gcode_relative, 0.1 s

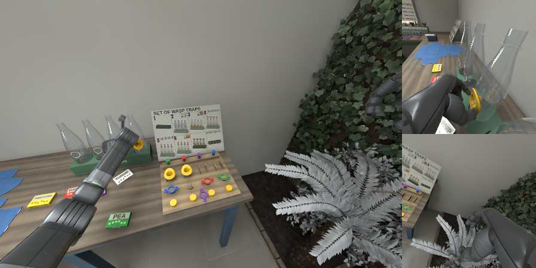R 378 -441 481, 0 0 -100, 100 -8 0, 52, tips 15 13 124, 24 80 125, 7 80 125, -10 40 66, -21 39 59. L 643 443 144, 61 18 -77, 29 -96 0, 21, tips 15 -22 124, 15 -72 125, 6 -44 68, -10 -41 61, -21 -40 55. Base. Head 0 36. Camera 82 -1 644, 81 0 -59, 0 -100 0

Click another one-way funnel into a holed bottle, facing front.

T1 G91 G1 X0.0 Y0.0 Z0.0 A0.0 B0.0 C0.0 S51.7
T2 G91 G1 X-1.7 Y-0.1 Z0.0 A0.0 B0.0 C0.0 S19.7
T2 M100 (thumb) -0.5 -0.9 0.1
T2 M100 (ring) 0.0 0.0 0.9
